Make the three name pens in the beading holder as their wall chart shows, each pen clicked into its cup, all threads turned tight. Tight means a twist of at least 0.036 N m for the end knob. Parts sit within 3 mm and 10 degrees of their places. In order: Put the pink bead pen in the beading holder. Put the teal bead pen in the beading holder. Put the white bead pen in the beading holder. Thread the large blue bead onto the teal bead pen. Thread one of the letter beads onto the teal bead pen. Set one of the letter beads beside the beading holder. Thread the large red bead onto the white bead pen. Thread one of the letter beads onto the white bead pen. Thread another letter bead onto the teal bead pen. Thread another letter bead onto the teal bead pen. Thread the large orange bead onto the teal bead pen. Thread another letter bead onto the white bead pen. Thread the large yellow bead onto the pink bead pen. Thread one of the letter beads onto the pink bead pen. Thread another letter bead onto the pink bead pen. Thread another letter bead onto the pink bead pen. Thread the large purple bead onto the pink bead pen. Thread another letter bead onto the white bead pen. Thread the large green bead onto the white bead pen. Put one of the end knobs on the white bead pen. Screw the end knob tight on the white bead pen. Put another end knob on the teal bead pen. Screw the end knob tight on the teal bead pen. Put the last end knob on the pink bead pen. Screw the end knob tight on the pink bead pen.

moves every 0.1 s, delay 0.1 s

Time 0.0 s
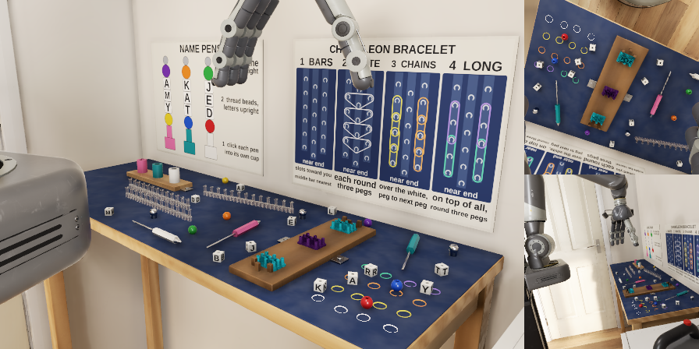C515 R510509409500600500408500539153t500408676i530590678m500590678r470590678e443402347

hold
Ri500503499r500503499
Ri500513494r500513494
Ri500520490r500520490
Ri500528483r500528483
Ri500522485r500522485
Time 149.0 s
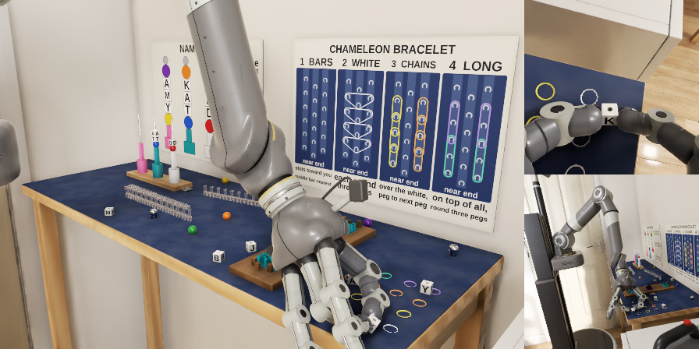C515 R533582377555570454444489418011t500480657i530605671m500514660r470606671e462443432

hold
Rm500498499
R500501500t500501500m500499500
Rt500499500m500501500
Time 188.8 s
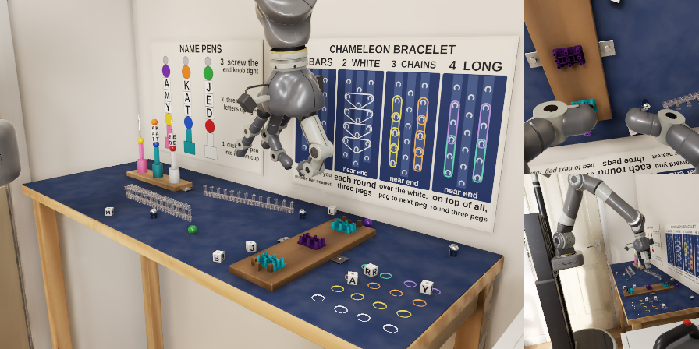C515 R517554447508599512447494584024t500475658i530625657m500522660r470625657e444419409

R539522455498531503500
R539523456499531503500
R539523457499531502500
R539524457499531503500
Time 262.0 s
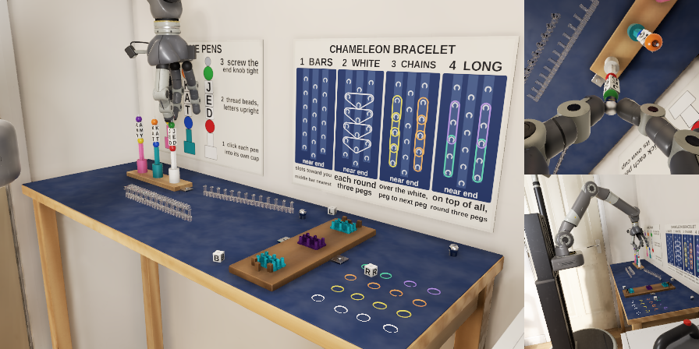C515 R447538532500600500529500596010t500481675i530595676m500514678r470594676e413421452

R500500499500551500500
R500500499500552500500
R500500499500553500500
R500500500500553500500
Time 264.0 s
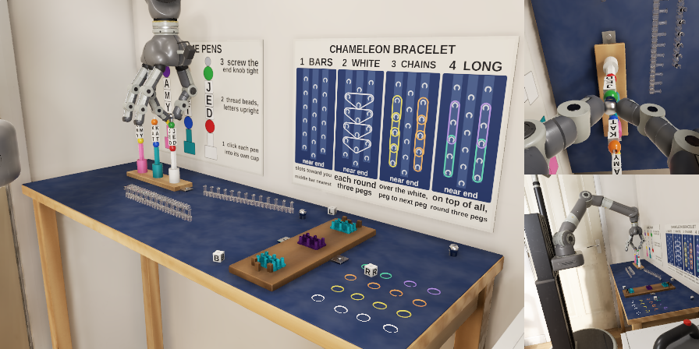C515 R446538532500600500423500436010t500481675i530595676m500514677r470594676e383430467

hold
R501500500500500500500t500504499m500494498
Rt500501500m500499500
R500500499t500498500m500501500
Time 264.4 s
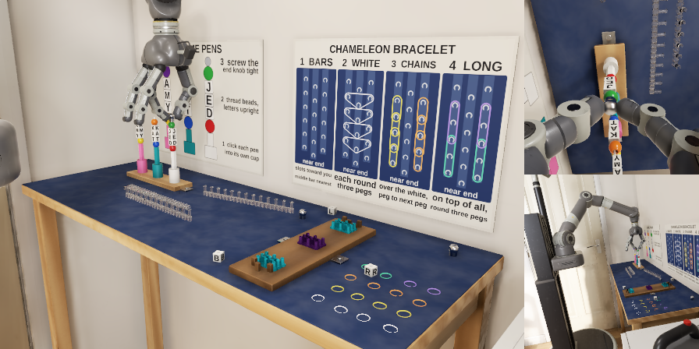C515 R446538532500600500423500436011t500481675i530595676m500515678r470594676e383430467

R500499499500498500500t500497500m500502500
R500493499500488500500t500497500m500503500
R500487500501475500500t500498500i500502499m500504500r500502499
R500486500501461500500i500511494m500504500r500511495
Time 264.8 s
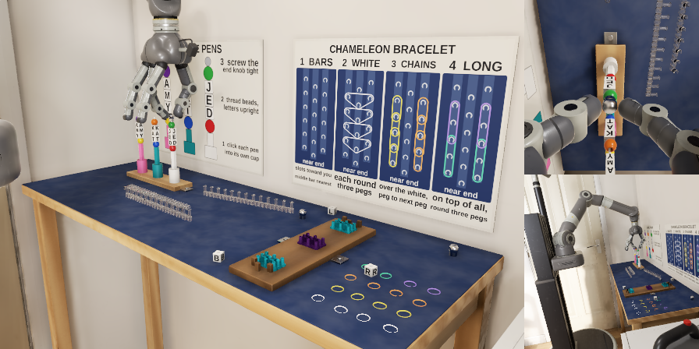C515 R446536532500600500432500426016t500478675i530595676m500517678r470594676e384429466

R501488499500452500500i500520489m500503500r500520489
R501493500500448500500i500520488m500502500
R500498500500448500500i500517488r500515490
R500500500500447500500t500499500i500511491m500501500r500511492
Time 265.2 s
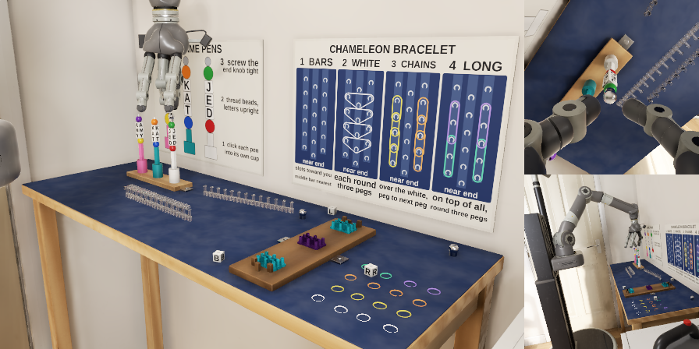C515 R447532532500600500500500400021t500477675i530614665m500521678r470612666e390423460

R500500500500447500500i500508494r500509493
R499500498500448500500r500506495
R497500496500448500500r500504497
R496499496500448500500
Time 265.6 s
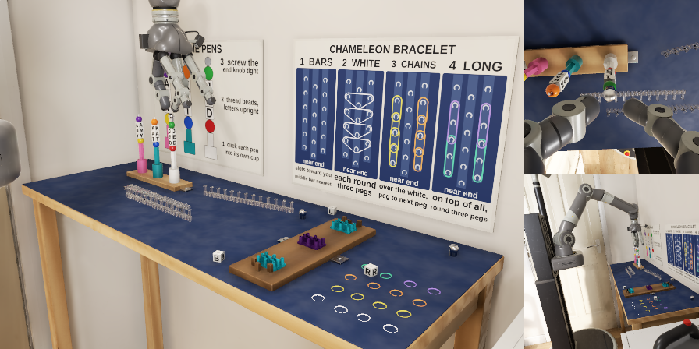C515 R446532531500600500572500431022t500476676i530625657m500521678r470623658e397421456

R496499496500448501500
R494500495500448501500
R494500494500447500500i500500499
R496500495500447500500
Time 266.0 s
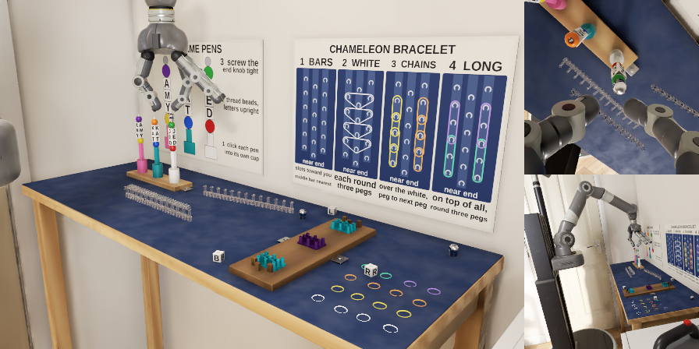C515 R444532529500600500600500506022t500476676i530624657m500521678r470625657e402418452

R499500498500448500500i500501499
R500501500500448500500i500503497
R499500500499448500500i500503497
R499499500499448500500i500505496
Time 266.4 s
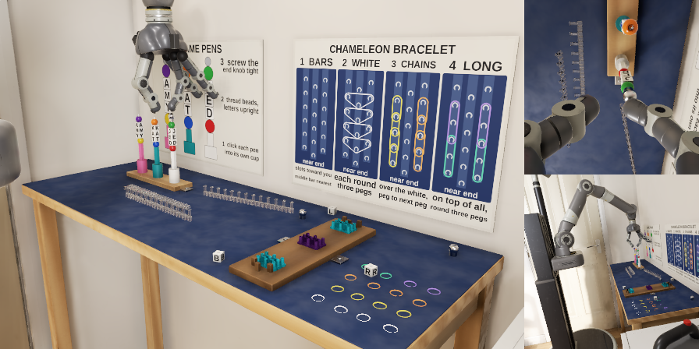C515 R443532528500600500564500577022t500476676i530621660m500521678r470625657e407417449

R501500501500448500500i500503497
R504500503500448500500
R506500506500450500500i500504496
R506500507500450501500i500503497
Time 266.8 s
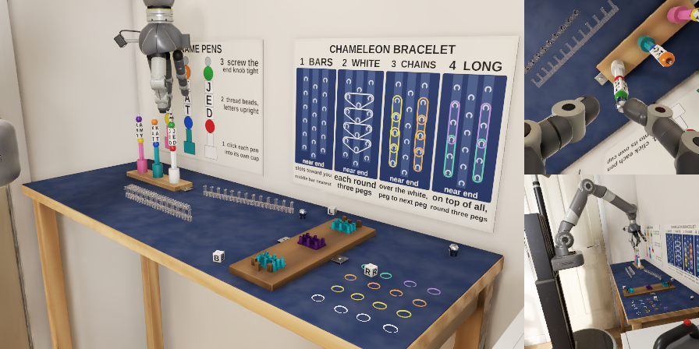C515 R444532529500600500489500599022t500476676i530620661m500521678r470625657e412417447

R505500505500450500500
R504500503500450500500
R503500503500450500500i500503497
R502500502500449500500
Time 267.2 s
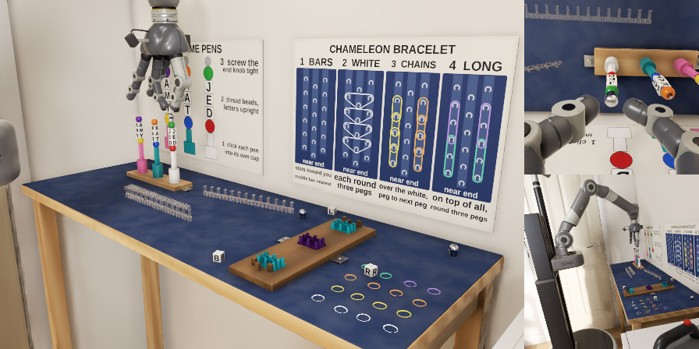C515 R446532531500600500422500563022t500476676i530619662m500521678r470625657e418420447

R501500501500449500500i500503497
R500504500500456500500i500503497
R500510500500465500500i500503497
R500513500500479500500
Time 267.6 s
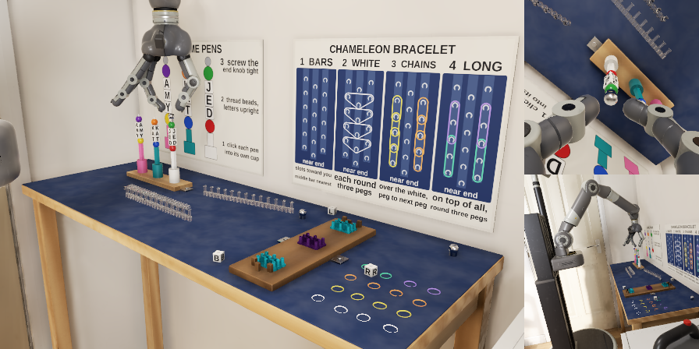C515 R446534532500600500400500496022t500476676i530617664m500521678r470625657e423421446

R500513499500492500500
R499509499
R500504500
Ri500506495
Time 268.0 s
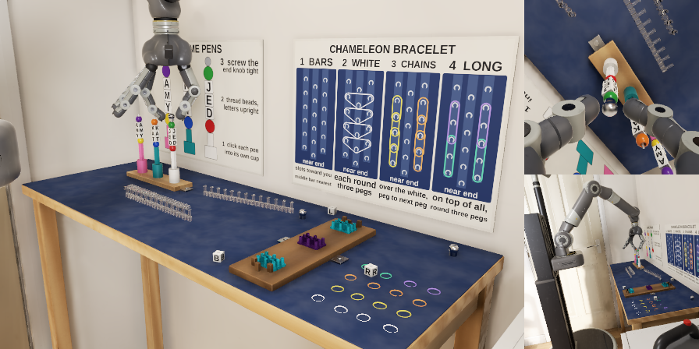C515 R446538532500600499401500483022t500476676i530616665m500521678r470625657e425423447

hold
Rt500501500i500509492m500498500
R500500500t500504500m500495500
R500501501501500500500
